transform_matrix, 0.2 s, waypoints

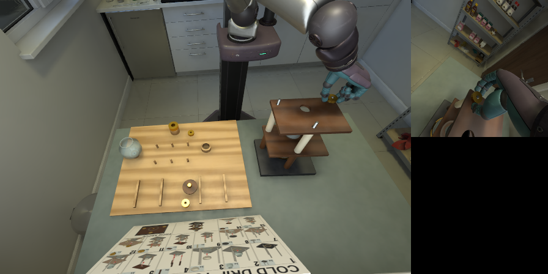R 577 171 279, 0 0 -100, 1 100 0, 24, tips 15 27 124, 24 67 125, 6 65 125, -10 40 66, -21 39 60. Base. Camera 957 -191 662, -58 -2 -82, 5 100 -5
matrix: -1.000 0.009 -0.001 0.577 0.009 1.000 0.001 0.171 0.001 0.001 -1.000 0.279; gripper: 0.024; thumb: 0.015 0.027 0.124; index: 0.024 0.067 0.125; middle: 0.006 0.065 0.125; ring: -0.010 0.040 0.066; little: -0.021 0.039 0.060
base: 0.000 0.000 0.000

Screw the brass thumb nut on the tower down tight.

matrix: -0.910 0.415 -0.002 0.577 0.415 0.910 0.000 0.171 0.002 0.000 -1.000 0.279; gripper: 0.021; thumb: 0.015 0.026 0.124; index: 0.024 0.065 0.125; middle: 0.006 0.062 0.125; ring: -0.010 0.041 0.065
base: 0.000 -0.001 0.000
